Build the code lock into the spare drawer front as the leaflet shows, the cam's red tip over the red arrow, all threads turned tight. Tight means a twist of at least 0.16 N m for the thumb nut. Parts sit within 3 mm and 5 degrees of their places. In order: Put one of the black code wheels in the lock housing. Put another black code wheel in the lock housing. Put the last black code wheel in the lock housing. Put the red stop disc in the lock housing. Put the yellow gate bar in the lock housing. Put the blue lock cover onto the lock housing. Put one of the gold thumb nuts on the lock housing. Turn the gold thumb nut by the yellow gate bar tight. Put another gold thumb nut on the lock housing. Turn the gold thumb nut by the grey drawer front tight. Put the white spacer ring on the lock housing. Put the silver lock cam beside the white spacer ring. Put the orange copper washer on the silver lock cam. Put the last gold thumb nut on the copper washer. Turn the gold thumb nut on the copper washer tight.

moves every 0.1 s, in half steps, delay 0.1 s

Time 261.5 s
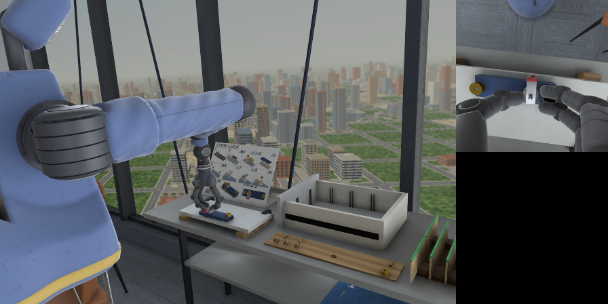C514 R467656630503600497421504561024t500476659i515522660m485522660e501533538

hold
R499498499
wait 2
R499492499t500502500i500498500m500498500e493494504
R501486496e503482500
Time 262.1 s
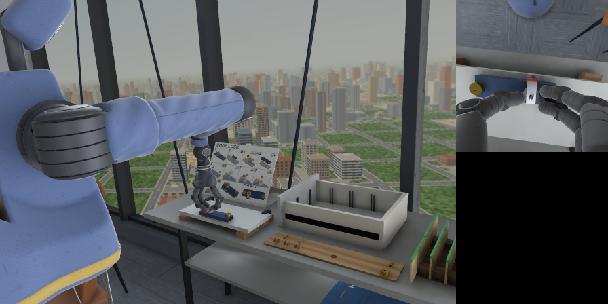C514 R467656629503600497421504561023t500476659i515522660m485522660e501533538

R514470486511502500500e541476468
R529458469524504502500e590478426
R549460458531506503500e612484400
R557482447531508503500e608504393
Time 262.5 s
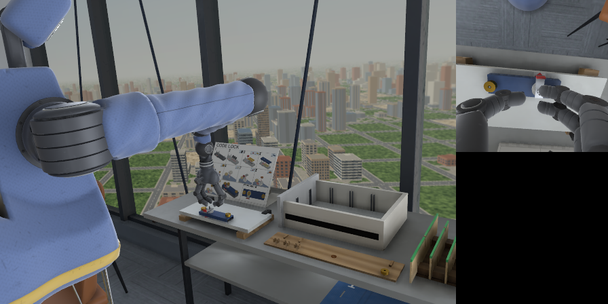C514 R472650626503600509422497562020t500478659i515521660m485521660e510528530

R559494446531508503500e603512383
R559492448533508502500
R559494446535510502500
R559488448538510502500
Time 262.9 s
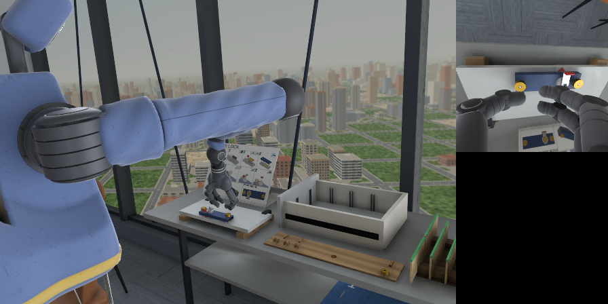C514 R485648614504595532426481565020t500478659i515520660m485521660e532528505

R562492443537512500500e575538357
R564490443537512500500e566536352
R564488443537512500500e559542345
R570490437535514502500e547554337
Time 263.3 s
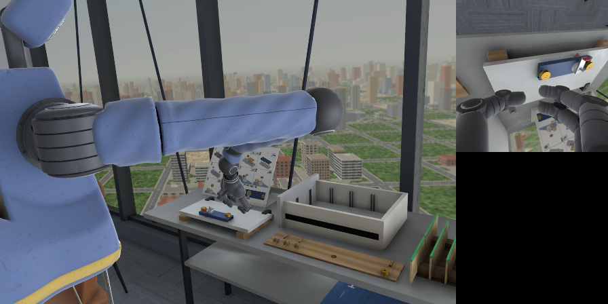C514 R501645601509580559433461563020t500478659i515520660m485521660e551537466

R576490435534514500500e535552338
R583492430525516500500e523544349
R589494428516518502500e515528366
R591496428510518502500e509512380
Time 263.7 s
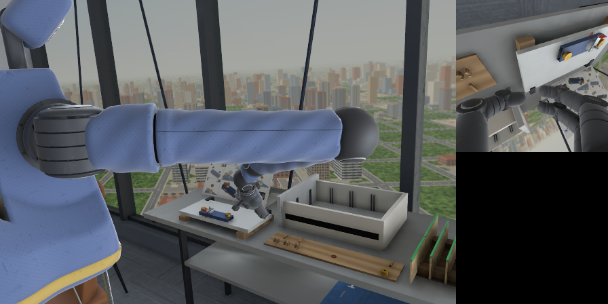C514 R517643588515569570440450562020t500478659i515520660m485521660e556543441

R591498428506520503500e504504393
R591498428503520503500e498500404
R590496426501518501500e496492409
R591496428499518501500e495490415
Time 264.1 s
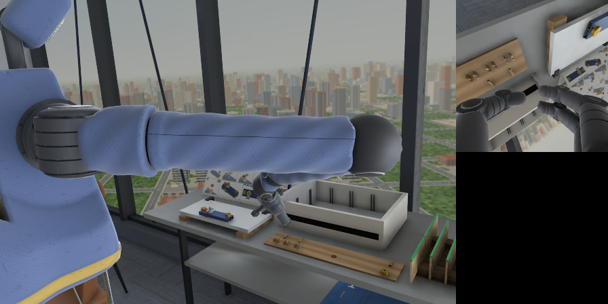C514 R538643571524567570450447568020t500478659i515520660m485521660e557544418

R591498428494520503500e492488432
R591502428484520507500e495476455
R591506431473518512500e499462484
R593508432463516516500e501454513
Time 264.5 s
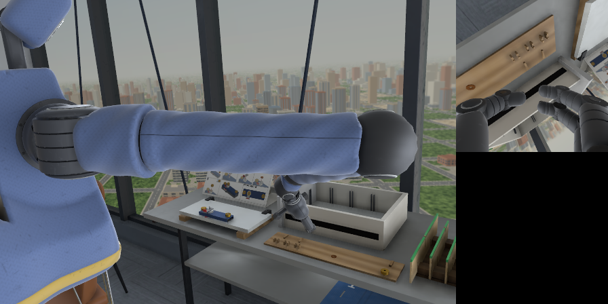C514 R558644554530573561463450578020t500478659i515520660m485521660e556540403

R593510432456516518500e507452538
R579526443452514522500e509464572
R563544458452512528500e510482602
R539552476453508529500e507496622
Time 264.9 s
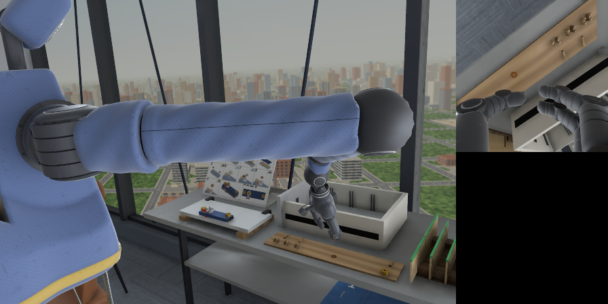C514 R577650540522592533478471593020t500478659i515520660m485521660e557531408

R514554492456504526500e500506637
R503540503463502522500e497508629
R497526506470502518500
R496508504480502511500
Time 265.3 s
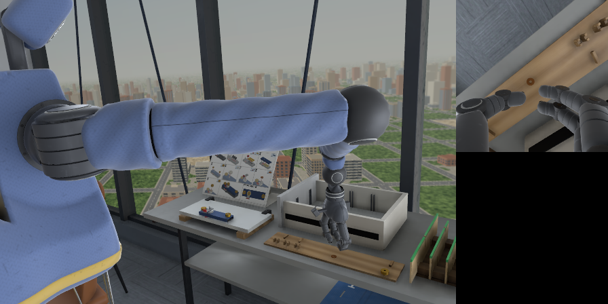C514 R581661537503600506484495599020t500478659i515520660m485521660e557531432

hold
hold
hold
hold
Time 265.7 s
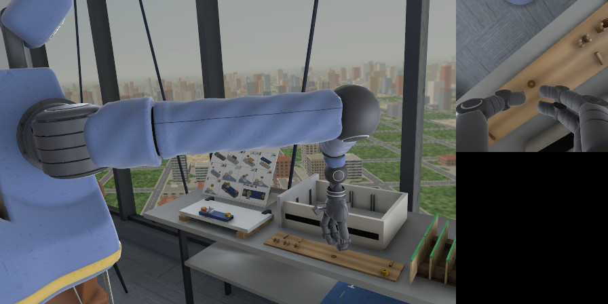C514 R580662537500600500485500599020t500478659i515520660m485521660e557532441

hold
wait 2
R496496501
hold
hold
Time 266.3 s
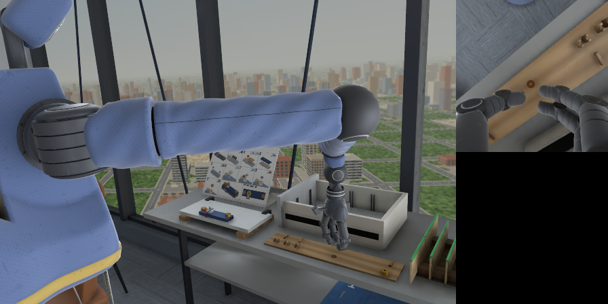C514 R580662537500600500485500599020t500478659i515520660m485521660e557532441

R497496500
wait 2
R496504499
R496512496
R496520496
R496526496
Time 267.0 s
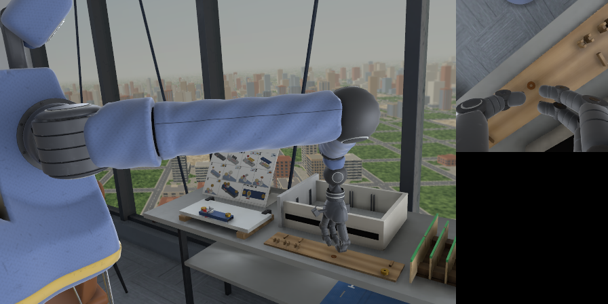C514 R580665537500600500485500599020t500478659i515520660m485521660e557533441

R496528499
R497524500
R497518500
R496512499
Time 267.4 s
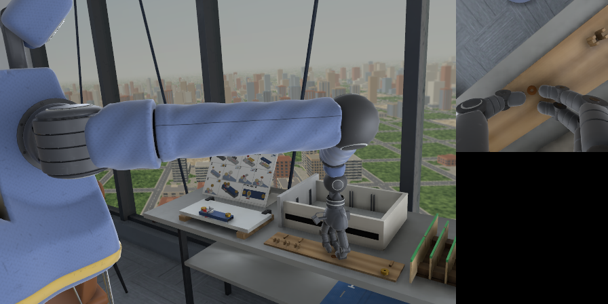C514 R580670537500600499485501599020t500478659i515520660m485521660e556536442

R497504500
R497500500
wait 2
Rt500504500i500495500m500495500
R497500500
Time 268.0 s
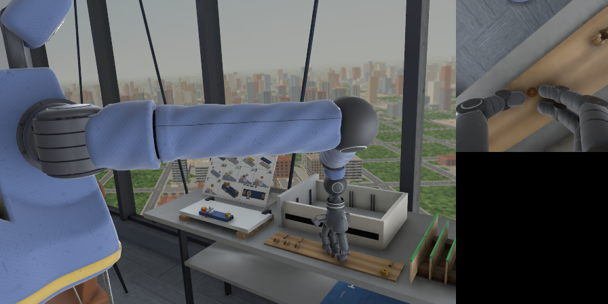C514 R580672536500600500485500599020t500478659i515520660m485521660e556538442

Ri500495500
Rt500504500i500495500m500495500
Ri500495500m500495500
Rt500504500i500495500
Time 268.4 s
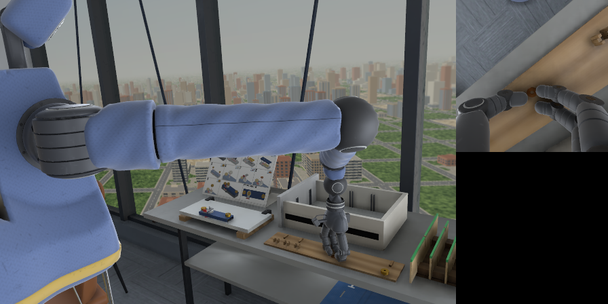C514 R580672536500600500485500599011t500481659i515515660m485515660e556538442

R497502500t500499500i500500499m500495500
R497502500i500500499m500495500
R497500500m500495500
Rt500502499i500498500m500501500
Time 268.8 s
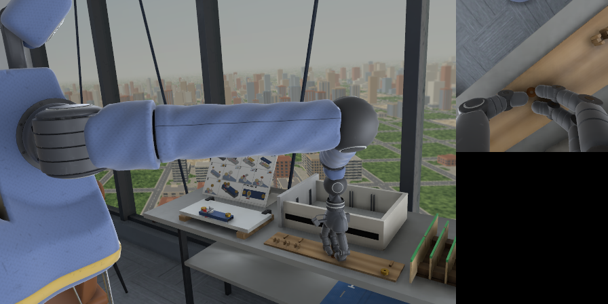C514 R580672536500600500485500599008t500482659i515515660m485510660e556538442

Rt500504498i500497499m500500499
R497500500
Rt500504499i500496499
hold
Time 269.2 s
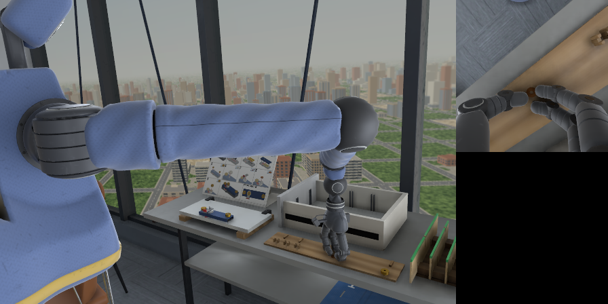C514 R580672536500600500485500599007t500482658i515515660m485509659e556538442

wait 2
R497496500
R497494500
R497486500
R497468500501500499500
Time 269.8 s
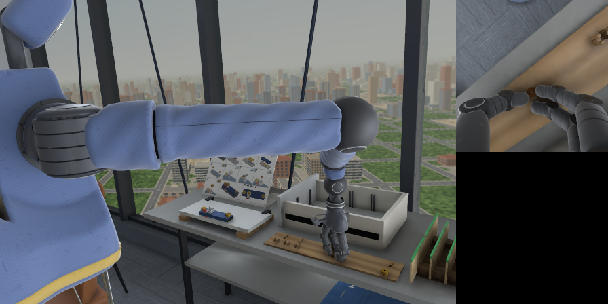C514 R580672536500600500485500599007t500483659i515515661m485509659e556538442

R493428501510498493500
R483396505520494486500e508456419
R456402526531492481500e505464411
R426432550538490479500e502490428
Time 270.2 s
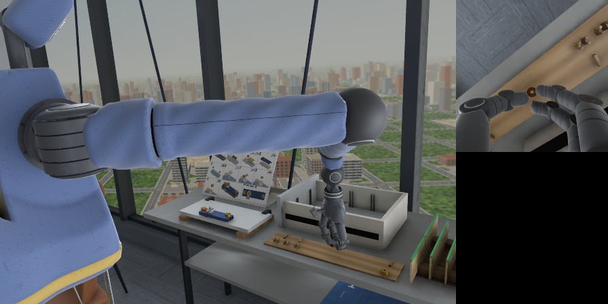C514 R579658537506600507483494598006t500483659i515515661m485509659e557531432

R409464567543488478500e501520438
R401484574547488479500e499542442
R401486574548486481500e499554445
R401486571550486482500e496558453
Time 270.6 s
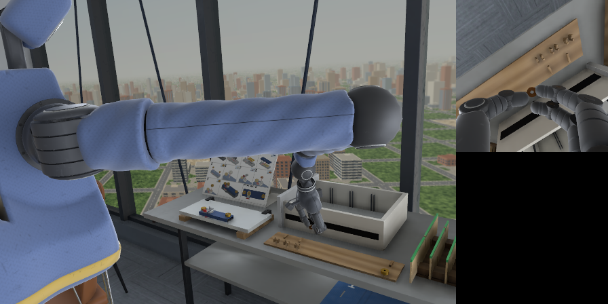C514 R561648552520590538472469591006t500483659i515515661m485509659e557532419

R400488572545484486500e496562470
R401488574540482489500e496564487
R401494576528482495500e497554520
R404498576517482497500e498540549
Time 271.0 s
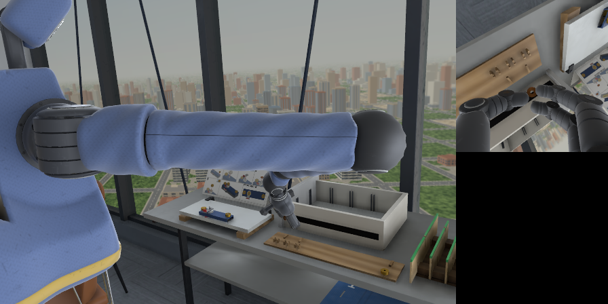C514 R541645568523572566457447573006t500483659i515515661m485509659e557543415

R403498578510482499500e498526569
R403500578506482500500e496520579
R404500576499484501500e495512592
R406500575493484501500e489504606
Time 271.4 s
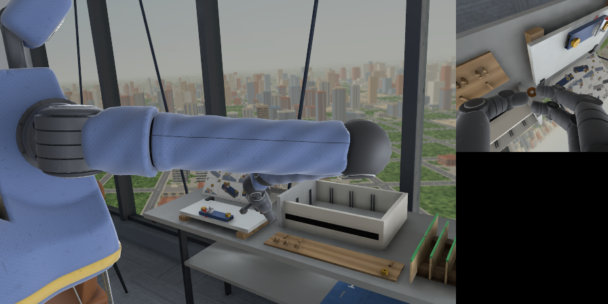C514 R521644586515566574448442563006t500483659i515515661m485509659e557548430

R408500575484484501500i500495497e481502619
R414504572475486502500
R421506565466488502500
R428504561465490501500e457456651
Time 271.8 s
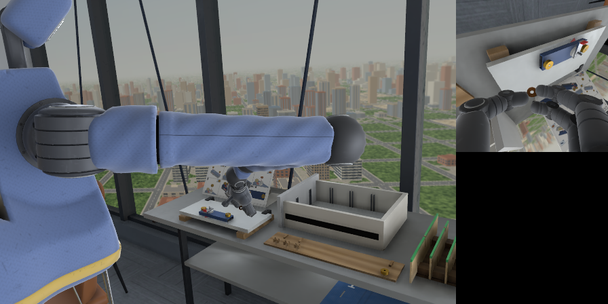C514 R501646602506574567442448563006t500483659i515515661m485508659e553548456

R431504558463492500500
R434504556463492500500
R436504554462492501500
R436506554462494498500e413468643
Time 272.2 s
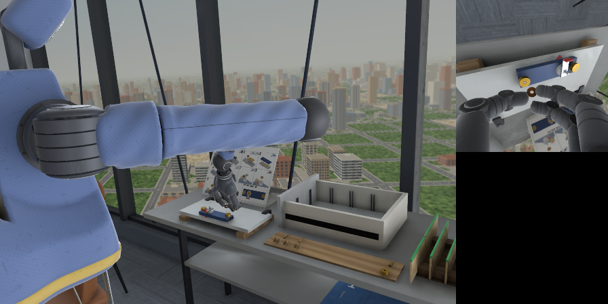C514 R485648616500590543437467570006t500483659i515515661m485508659e538539496

R437504553465494498500
R441500552466494497500
R446500547467496498500
R460508533467498498500e395478605
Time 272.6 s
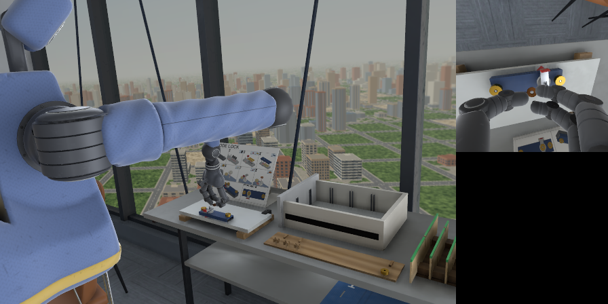C514 R474649626499598521434484573006t500483659i515515661m485508659e523535517

R480512517470498498500
R493506507483498497500
R497504500
Re487486510
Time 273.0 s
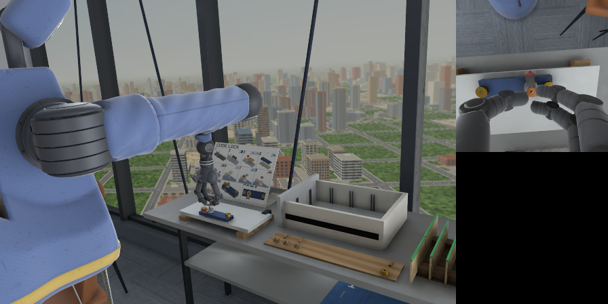C514 R468652630500600500432499574006t500483659i515515661m485509659e505532534

Re491484506
hold
hold
hold
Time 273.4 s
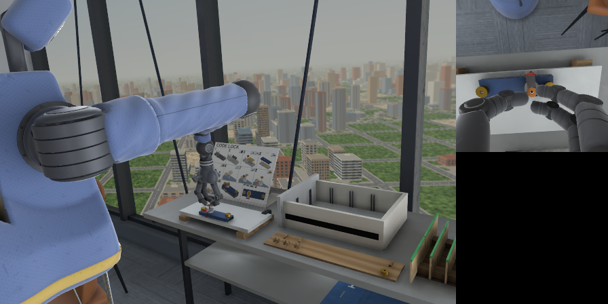C514 R468652630500600501432499574006t500483659i515515661m485509659e504529535

R499500499
R500502500
R500504500
R499506499
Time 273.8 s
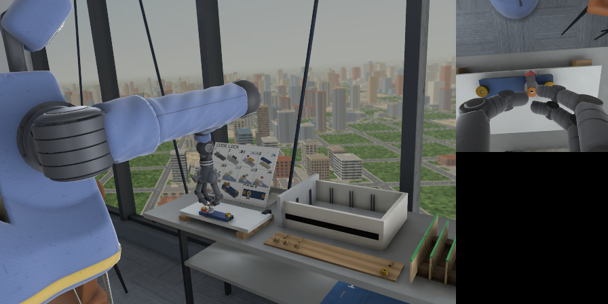C514 R469652631500600501432499574006t500483659i515515661m485509659e505529535

R497508500
R497508500
R497508500
R499506499
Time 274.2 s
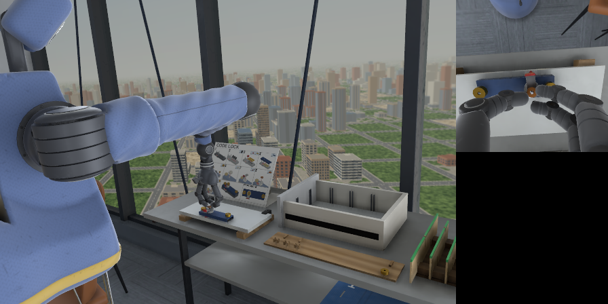C514 R469654631500600501432499574006t500483659i515515661m485509659e504531535

R499506499
R499508499
hold
hold
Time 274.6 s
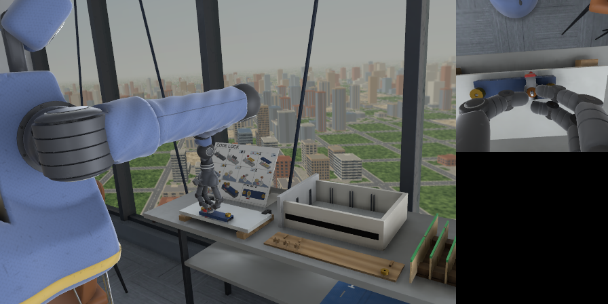C514 R469656631500600501432499574006t500483659i515515661m485509659e504532535

hold
Rt500502499i500498499
R497496500t500501500i500499500
R497494500t500498500i500501500m500502500
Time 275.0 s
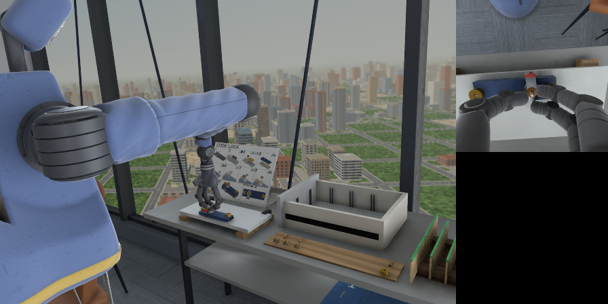C514 R469656631500600501432499574006t500483659i515515661m485509659e504532535

R497492500t500497500i500503500m500503500
R499494499t500495500i500505500m500505500
R499496499t500497500m500509501
Rm500508501
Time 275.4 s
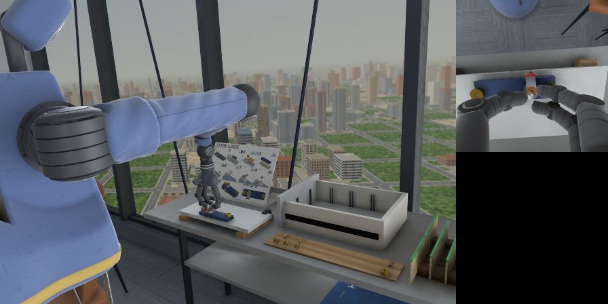C514 R469656631500600501432499574012t500480659i515518661m485511659e504532535

hold
Ri500500499
hold
R497496500t500497499i500503499m500504500
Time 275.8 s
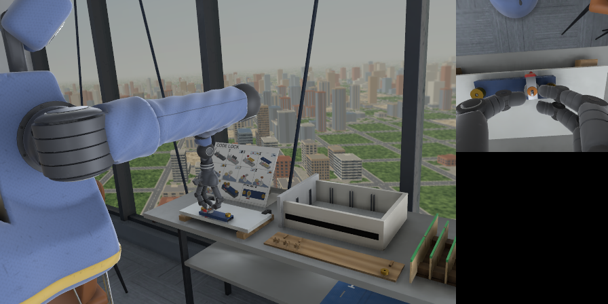C514 R469655630500600501432499574018t500478659i515520660m485519660e504532535

R497492500t500495500i500505500m500506500
R501486496
R516472482511502500500
R532460466524504502500t500499500e589480422
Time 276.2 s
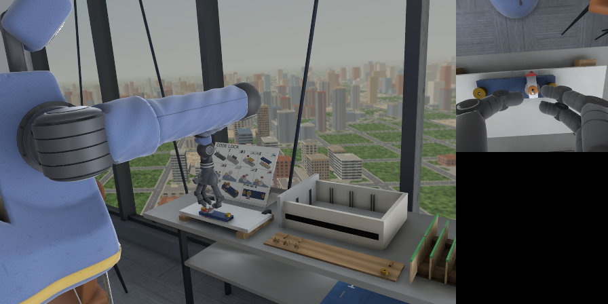C514 R469654630500600502433499574028t500474659i515524660m485524660e505531534

R549468450530506502500e603474400
R557484441533508502500e602488390
R557494441533506502500e599510381
R557492441533506502500e595518371
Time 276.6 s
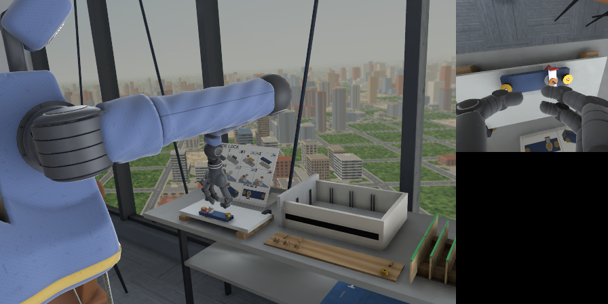C514 R480648620501597524436482575029t500473659i515525660m485525660e525526514

R557492441534508500500e587528368
R557490441537508500500e581534360
R557488439537508500500e574538352
R562486437535510499500e564544348
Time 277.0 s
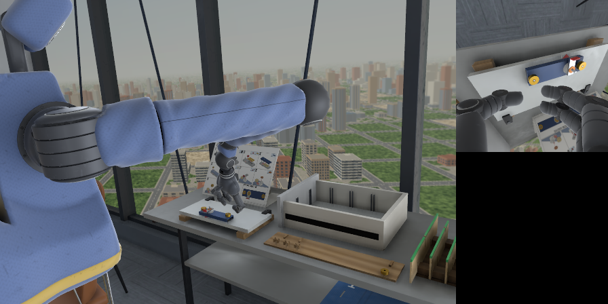C514 R493646608503587548440463571029t500473659i515525660m485525660e544530486

R566488436537510498500e552548341
R569492433534512498500e540554341
R574490430531512498500e529552341
R579494426523514497500e520536355
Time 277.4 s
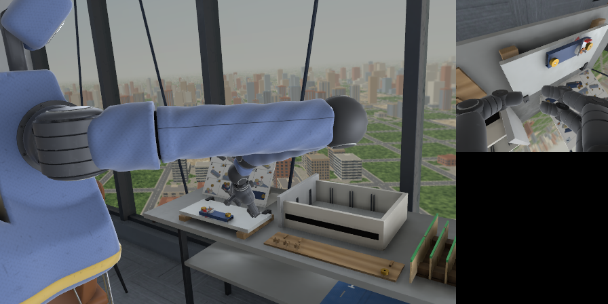C514 R510644591511571570446446564029t500473659i515525660m485525660e556541444

R586494422513516499500e512520369
R586498422504516499500e506510386
R587498421501516499500e500496397
R587498423501516499500e496494404
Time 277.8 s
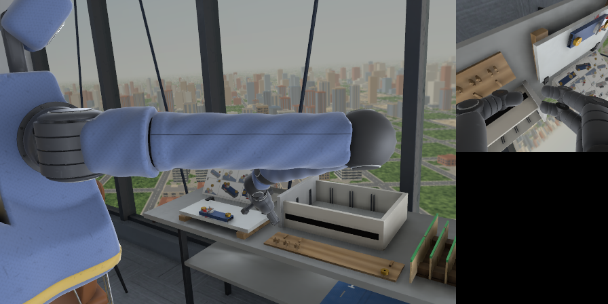C514 R528643576519567572452442566029t500473659i515525660m485525660e557543424

R586498422500518500500e494496405
R587500421499518499500e490500409
R586498422499518499500e487498415
R586498422499518499500e484496421
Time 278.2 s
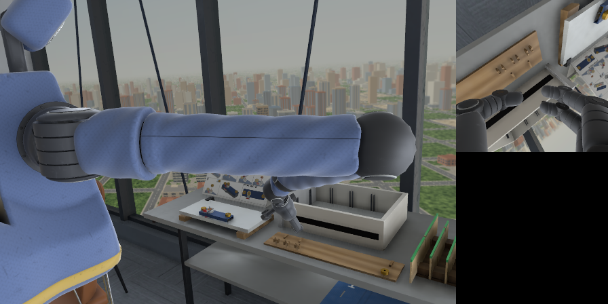C514 R547643558529567569461443572029t500473659i515525660m485525660e556541404

R586498422499518496500e484498421
R586496422499518496500e483496425
R586498422499518496500e483494430
R587498421494518497500e484492438
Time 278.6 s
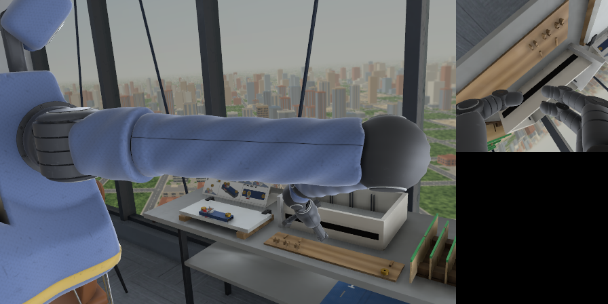C514 R567643540539566564470444577029t500473659i515525660m485525660e552540386

R586500422492518500500e484490452
R589502425482518507500e495480474
R589506425472516514500e501472501
R590508426464514521500e510464527
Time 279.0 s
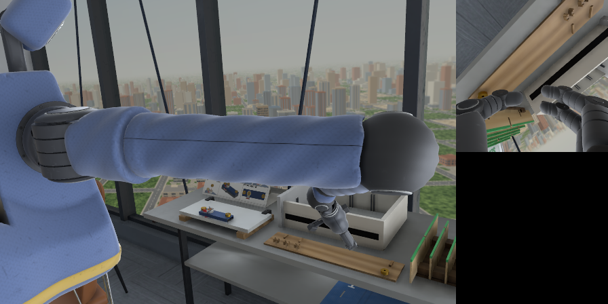C514 R589645520543575550483453587029t500473659i515525660m485525660e549535376

R589512428460514528500
R579524437457512533500
R563538453457510536500
R537546475460508539500e529492631
